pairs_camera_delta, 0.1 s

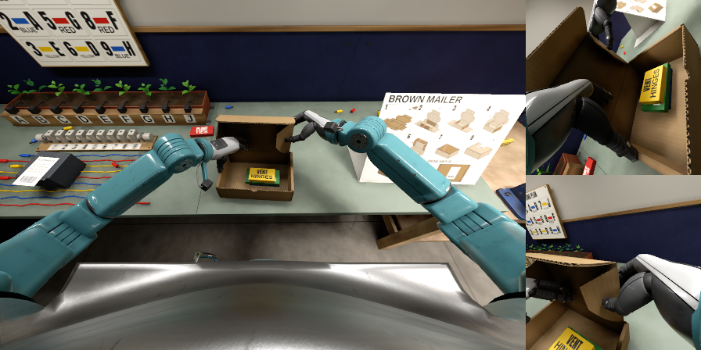R 77 -128 556, -76 33 56, -5 -89 45, 15, tips 14 30 123, 21 60 124, 4 60 124. L -99 -55 590, 4 26 96, -73 67 -15, 96, tips 15 13 123, 21 -106 124, 3 -106 125. Base. Head 0 57. Camera 565, 0 -54 -84

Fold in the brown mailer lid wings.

R: position x=-7 y=-2 z=+4 rotation rx=-2.0 ry=-2.6 rz=+3.2 grip=-15 thumb thumb_x=+2 thumb_y=+8 thumb_z=-2 index index_x=+0 index_y=-6 index_z=-2 middle middle_x=+0 middle_y=-2 middle_z=+0 | L: position x=+2 y=+3 z=+5 rotation rx=-0.1 ry=+0.4 rz=-1.2 thumb thumb_x=+11 thumb_y=-5 thumb_z=+1 index index_x=+0 index_y=+0 index_z=+0 middle middle_x=-2 middle_y=-4 middle_z=-1 | base forward=+0 left=+0 turn_left=+0.0
